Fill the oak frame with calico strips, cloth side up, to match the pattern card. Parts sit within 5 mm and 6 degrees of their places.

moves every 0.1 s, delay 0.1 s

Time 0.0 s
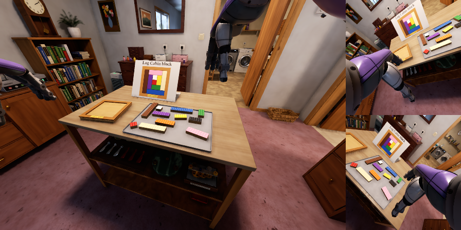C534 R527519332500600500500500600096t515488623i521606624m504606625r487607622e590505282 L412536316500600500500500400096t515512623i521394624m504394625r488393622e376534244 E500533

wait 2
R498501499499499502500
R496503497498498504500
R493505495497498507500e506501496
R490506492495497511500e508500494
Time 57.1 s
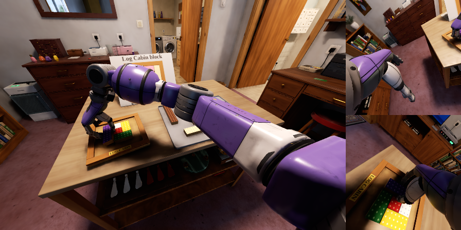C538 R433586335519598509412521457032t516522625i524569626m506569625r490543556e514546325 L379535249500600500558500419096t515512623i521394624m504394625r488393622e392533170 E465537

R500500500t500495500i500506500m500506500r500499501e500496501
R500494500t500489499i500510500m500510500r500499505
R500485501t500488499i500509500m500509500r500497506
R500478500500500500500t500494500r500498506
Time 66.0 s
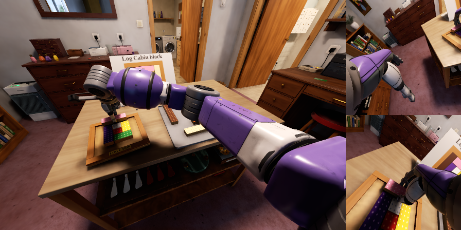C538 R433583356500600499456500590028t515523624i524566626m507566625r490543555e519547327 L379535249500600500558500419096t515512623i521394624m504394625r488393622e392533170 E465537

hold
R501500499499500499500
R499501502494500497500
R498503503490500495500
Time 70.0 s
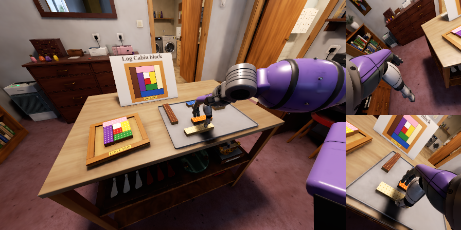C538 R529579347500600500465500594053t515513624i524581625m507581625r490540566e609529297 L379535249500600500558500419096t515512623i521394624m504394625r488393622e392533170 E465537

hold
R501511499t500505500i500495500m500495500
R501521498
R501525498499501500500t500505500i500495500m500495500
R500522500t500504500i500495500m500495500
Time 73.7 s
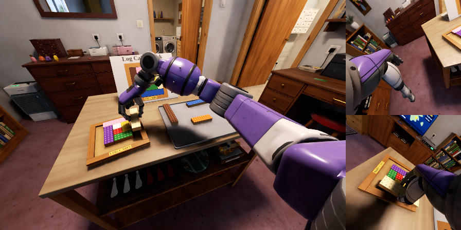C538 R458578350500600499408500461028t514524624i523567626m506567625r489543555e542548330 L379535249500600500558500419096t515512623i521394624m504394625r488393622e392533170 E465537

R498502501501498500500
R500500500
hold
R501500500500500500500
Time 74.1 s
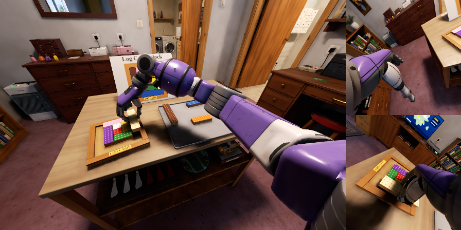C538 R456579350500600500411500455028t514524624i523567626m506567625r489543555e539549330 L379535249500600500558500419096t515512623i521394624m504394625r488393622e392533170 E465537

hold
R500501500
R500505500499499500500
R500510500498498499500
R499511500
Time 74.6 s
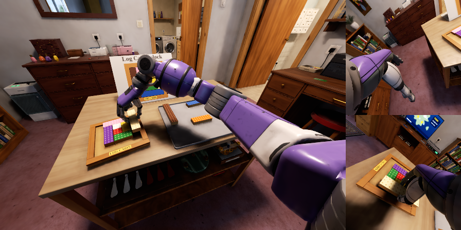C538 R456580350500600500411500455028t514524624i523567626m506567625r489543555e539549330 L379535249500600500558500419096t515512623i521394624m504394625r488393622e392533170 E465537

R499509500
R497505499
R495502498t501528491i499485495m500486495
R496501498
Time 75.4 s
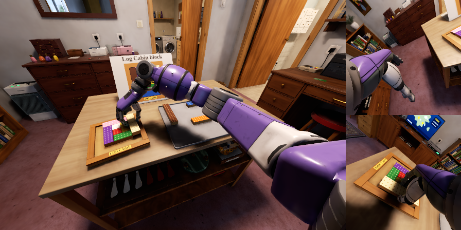C538 R455584350498600497411496454028t513524624i524566625m506567626r489543555e538552330 L379535249500600500558500419096t515512623i521394624m504394625r488393622e392533170 E465537

R505505502494500512500
R503503502496500507500
R501502501
Rt504528491m500485494
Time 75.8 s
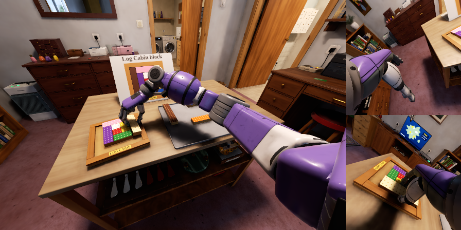C538 R456585350482598489413479455028t513524624i524567625m506567626r489543555e543556329 L379535249500600500558500419096t515512623i521394624m504394625r488393622e392533170 E465537

hold
Rt502522494i498489497m499488496
R500502500500499500500t500508498i499496499m499496499
Rt499500500i500501500m500501500
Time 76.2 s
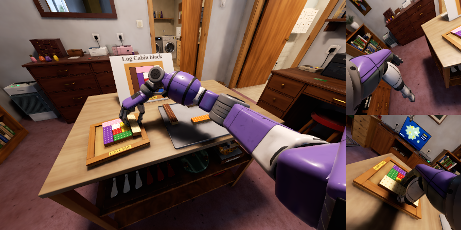C538 R456585350482598489413479455028t515524624i524567625m507567626r489543555e543556329 L379535249500600500558500419096t515512623i521394624m504394625r488393622e392533170 E465537

R500502500t499499500m500502500
Rt499499500i500502500m500502500
Rt499498500i500502500m500503500
R500501500t499495500i500505500m500506500r500499502
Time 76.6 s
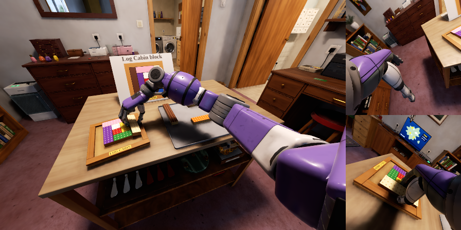C538 R456585350482598489414479454032t514522624i524569626m506569626r489543555e543556329 L379535249500600500558500419096t515512623i521394624m504394625r488393622e392533170 E465537

R500495500t500488500i500510500m500513500r500499505
R500487500t501486500i500510500r501498507
R500478500t501492500m500506500r501498506
R502476501500502500500t501499500m500501500r500499505
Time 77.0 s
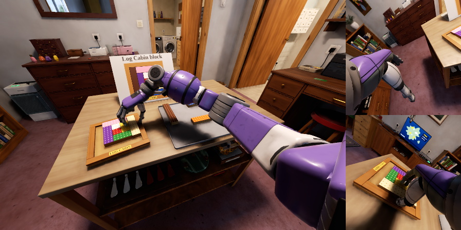C538 R456583350482598489414479454052t514512624i524579626m506581626r490541560e543555329 L379535249500600500558500419096t515512623i521394624m504394625r488393622e392533170 E465537

R510480506500509499500t500502500m500499500
R521486513501518498500t500502500r500500502
R535490523501525497500
R544493529501528497500t500501500e549490495
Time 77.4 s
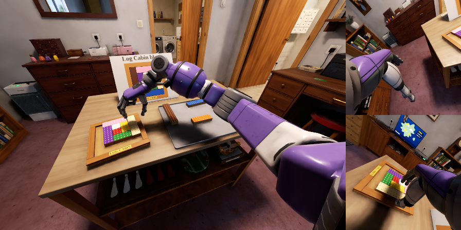C538 R460575353482598492408481465055t515512624i524581626m506581626r490540565e549551330 L379535249500600500558500419096t515512623i521394624m504394625r488393622e392533170 E465537

R549496532501528497500e549488492
R552497533500528497500
R553499535499528496500
R552500535500527496500
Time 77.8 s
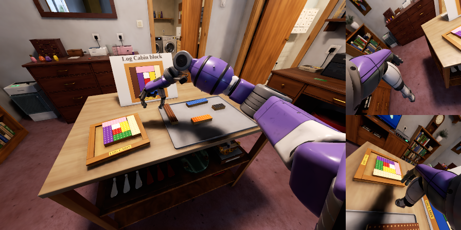C538 R480573366485599500401485505054t515512624i524581626m506581626r490540566e569547327 L379535249500600500558500419096t515512623i521394624m504394625r488393622e392533170 E465537

R551501534500526496500
R551501534499526497500
R553502535498527497500
R551504534498527497500e516491492
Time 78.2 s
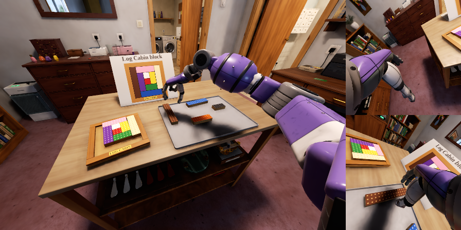C538 R502573381491600503410491543054t515512624i524581626m506581626r490540566e581544322 L379535249500600500558500419096t515512623i521394624m504394625r488393622e392533170 E465537

R551506535498528496500e512493493
R550506534499528496500e507496496
R547509532498528497500e504497498
R539510527498525498500
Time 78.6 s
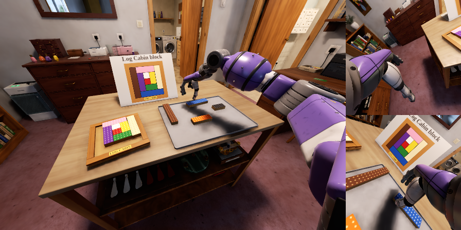C538 R524575395497600502434496575054t515512624i524581626m506581626r490540566e586542319 L379535249500600500558500419096t515512623i521394624m504394625r488393622e392533170 E465537

R526509519499520498500
R514508510499513498500
R504505503500506499500
R501503501
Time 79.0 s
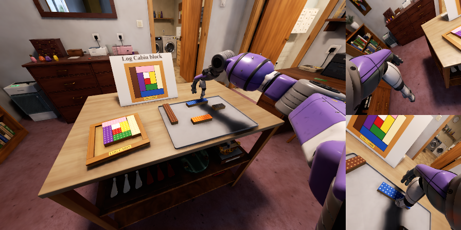C538 R536579403500600500459500591054t515512624i524581626m506581626r490540566e586541319 L379535249500600500558500419096t515512623i521394624m504394625r488393622e392533170 E465537

R500501500500501500500
hold
hold
R499510500500500499500t500503500i500497500m500497500
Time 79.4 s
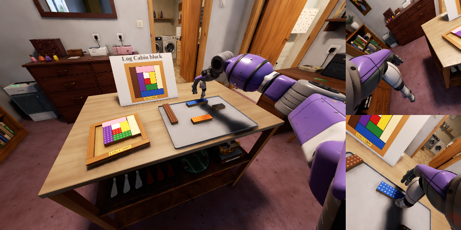C538 R536579403499600500460500592054t515512624i524581626m506581626r490540566e586541319 L379535249500600500558500419096t515512623i521394624m504394625r488393622e392533170 E465537

R499520499500501499500t500505500i500495500m500495500
R500524499t500505500i500495500m500495500
R500522500t500504500i500495500m500494500
R500515500t500504500i500494500m500494500
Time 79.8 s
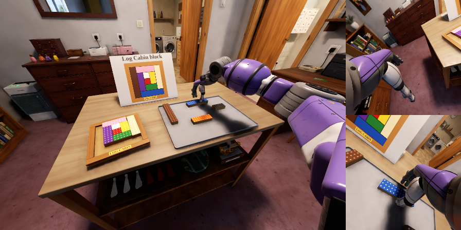C538 R536587403500600500461500592044t515517624i524576626m506576626r490540566e586544318 L379535249500600500558500419096t515512623i521394624m504394625r488393622e392533170 E465537

R500509500t500504500i500494500m500494500
R500503500t500504500i500494500m500494500
Rt500504500i500494500m500494500
Rt500504500i500494500m500494500
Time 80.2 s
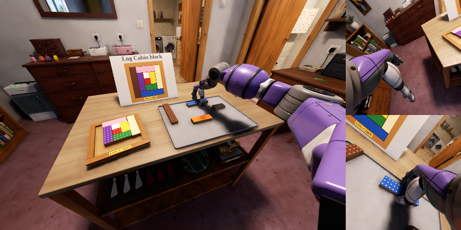C538 R536590403500600500461500592033t515521624i524569626m506569626r490540566e586544318 L379535249500600500558500419096t515512623i521394624m504394625r488393622e392533170 E465537

Rt500501500i500499500m500499500
Rt501512497i499495498m500495497r500500499
Rt502523494i498490497m500490495r500500497
Rt502530491i498486496m499486494
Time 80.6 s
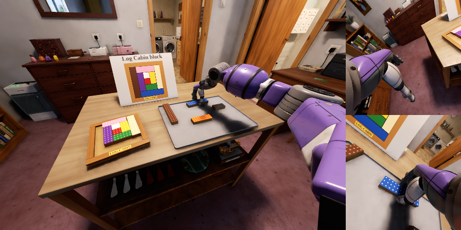C538 R536590403500600500461500592029t515522624i524566625m506567625r490540565e586544318 L379535249500600500558500419096t515512623i521394624m504394625r488393622e392533170 E465537

Rt502528491r500500497
R500499500t502529491i498485495m499485494r500500497
R501496500
R501491500r500501497
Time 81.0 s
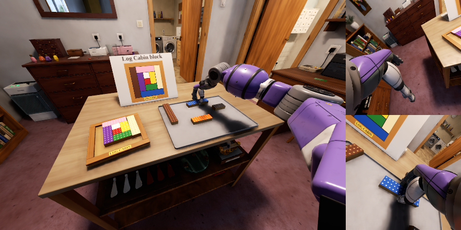C538 R536590403500600500461500592028t515523624i523566625m506566625r490540561e586544318 L379535249500600500558500419096t515512623i521394624m504394625r488393622e392533170 E465537

R500484500
R498478498
R491476491m500486495r500501498
R481477481
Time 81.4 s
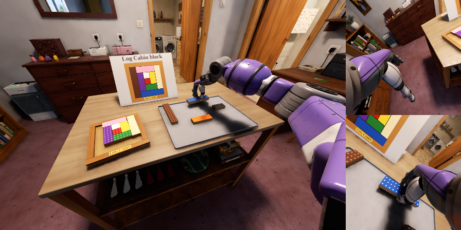C538 R536583402500600500461500592028t515523624i523566625m506566625r490541558e586543318 L379535249500600500558500419096t515512623i521394624m504394625r488393622e392533170 E465537

R470481471500499500500
R462486463r500501499
R456490458e499496501
R453492455499499500500
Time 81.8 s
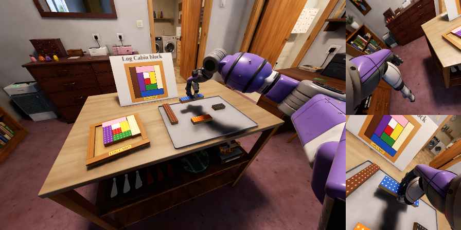C538 R520575387500600501460500592028t515523624i523566625m507566625r490543556e587541318 L379535249500600500558500419096t515512623i521394624m504394625r488393622e392533170 E465537

R454494456499498500500
R453496455
R454497456
R454498456500499500500
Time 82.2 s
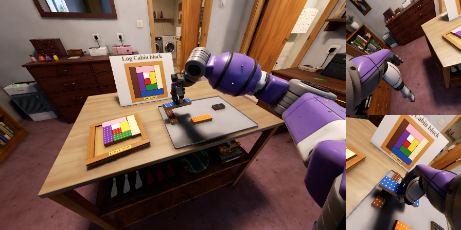C538 R503573371500600500459500591028t515523624i523566625m507566625r490543556e583542321 L379535249500600500558500419096t515512623i521394624m504394625r488393622e392533170 E465537

R452499454500498500500e466505515
R453500455e463505514
R453501455499499500500e456505514
R453502455499499500500e452506512
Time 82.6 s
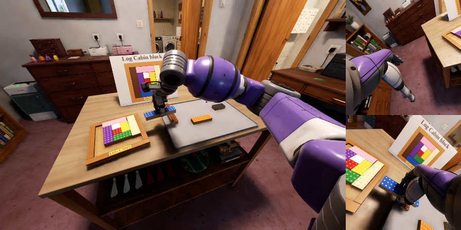C538 R481573350500600500458500591028t515523624i523566625m507566625r490543556e565545328 L379535249500600500558500419096t515512623i521394624m504394625r488393622e392533170 E465537

R454504455e448507509
R455505456500499500500e447507505
R457507459500498500500e447507501
R462508464e453507498
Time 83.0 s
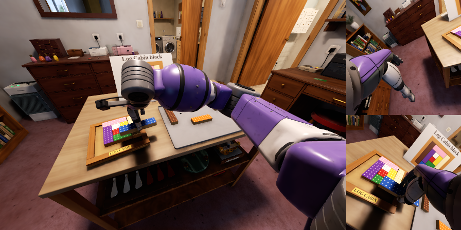C538 R464575333500600500456500590028t515523624i523566625m507566625r490543556e548547331 L379535249500600500558500419096t515512623i521394624m504394625r488393622e392533170 E465537

R474509475e469506497
R484509484e481505497
R493507493
R497504497
